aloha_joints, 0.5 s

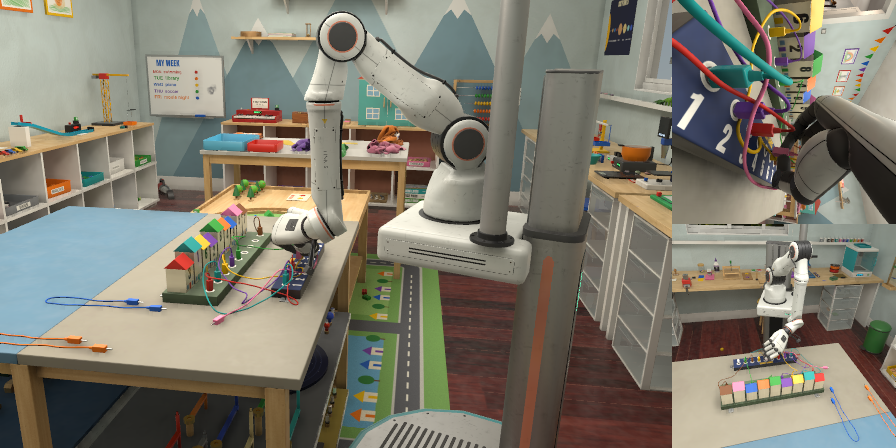R joints -31 46 136 91 -78 -33, 489 -11 814, 15 -77 -62, 99 7 15, 0, tips 24 53 154, 26 79 156, 9 64 89, -14 60 80, -31 59 73. Torso joints 576. Base. Camera -274 1303 1338, 43 -86 -28, -89 -45 2
[-0.545, 0.797, 2.379, 1.593, -1.368, -0.575, 0.00, 0.024, 0.053, 0.154, 0.026, 0.079, 0.156, 0.009, 0.064, 0.089, -0.014, 0.060, 0.080, -0.031, 0.059, 0.073, 0.576, 0.000, 0.000, 0.000]

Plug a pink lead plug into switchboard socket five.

[-0.546, 0.789, 2.383, 1.597, -1.367, -0.580, 0.00, 0.028, 0.080, 0.137, 0.033, 0.051, 0.138, 0.009, 0.064, 0.089, -0.015, 0.060, 0.080, -0.030, 0.059, 0.073, 0.576, 0.000, 0.000, 0.000]
